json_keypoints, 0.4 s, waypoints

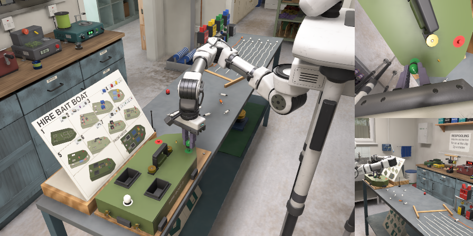R 524 245 118, 0 0 -100, 97 -25 0, 21. Base. Camera 163 1028 790, 39 -74 -55, -89 -45 -2
{"arm": {"points": [523.5, 245.1, 237.8, 504.0, 250.3, 117.8, 543.3, 240.0, 117.8]}, "base": [0.0, 0.0, 0.000]}

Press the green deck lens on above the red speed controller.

{"arm": {"points": [526.8, 243.4, 226.0, 517.1, 245.2, 106.0, 536.3, 239.9, 106.0]}, "base": [0.0, -0.1, 0.000]}
